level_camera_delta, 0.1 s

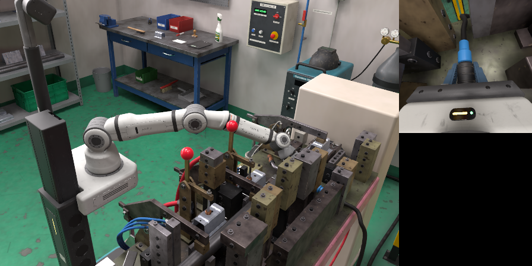R 485 939 1169, 60 68 -43, -68 14 -72, 37. Base. Camera 1933, 1 51 86, 100 -2 0

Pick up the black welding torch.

R499476501498500499464 B500500500
